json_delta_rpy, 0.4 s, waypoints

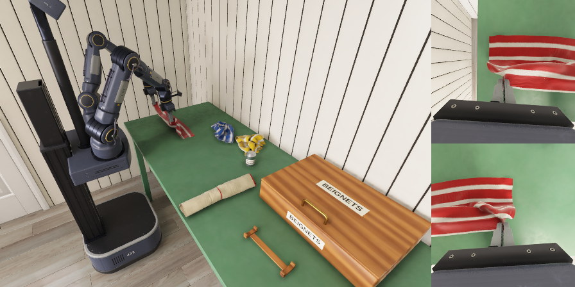R 450 -58 140, 12 0 -99, 1 -100 0, 3. L 448 250 139, 12 0 -99, 1 -100 0, 3. Base. Camera 19 -1288 794, 43 72 -55, 85 -52 -1

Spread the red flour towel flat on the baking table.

{"right": {"position": {"x": -4.5, "y": 0.4, "z": -4.0}, "rotation": {"roll": 0.0, "pitch": -0.3, "yaw": 0.0}, "grip": 0.03}, "left": {"position": {"x": -4.5, "y": 0.4, "z": -4.0}, "rotation": {"roll": 0.0, "pitch": -0.3, "yaw": 0.0}, "grip": 0.00}, "base": {"forward": 0.0, "left": 0.2, "turn_left": 0.0}}
